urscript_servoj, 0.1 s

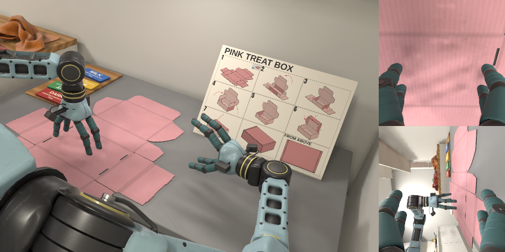R joints 39 44 -38 70 139 -64 91, 583 -166 120, 26 96 -9, -3 -9 -100, 112, tips 19 -66 131, 19 66 131, -19 66 131, -19 -66 131. L joints 79 41 -85 93 81 -88 -44, 504 174 36, 0 0 -100, 10 99 0, 112, tips 19 66 131, 19 -66 131, -19 -66 131, -19 66 131. Torso joints 586. Base. Camera -106 -411 633, 78 32 -54, 44 -89 11
servoj([0.6866, 0.7599, -0.6619, 1.2294, 2.4269, -1.1153, 1.5874]) # right
rq_move(0) # right
set_thumb([0.019, -0.066, 0.131]) # right
set_index([0.019, 0.066, 0.131]) # right
set_middle([-0.019, 0.066, 0.131]) # right
set_ring([-0.019, -0.066, 0.131]) # right
servoj([1.3727, 0.7159, -1.4809, 1.6201, 1.4201, -1.5364, -0.7730]) # left
rq_move(0) # left
set_thumb([0.019, 0.066, 0.131]) # left
set_index([0.019, -0.066, 0.131]) # left
set_middle([-0.019, -0.066, 0.131]) # left
set_ring([-0.019, 0.066, 0.131]) # left
set_torso([0.586])
set_base([0.000, 0.000, 0.0000])

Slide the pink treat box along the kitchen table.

servoj([0.6880, 0.7595, -0.6629, 1.2284, 2.4266, -1.1161, 1.5899]) # right
servoj([1.3654, 0.7146, -1.4848, 1.6164, 1.4142, -1.5277, -0.7749]) # left
set_base([0.000, 0.000, 0.0002])
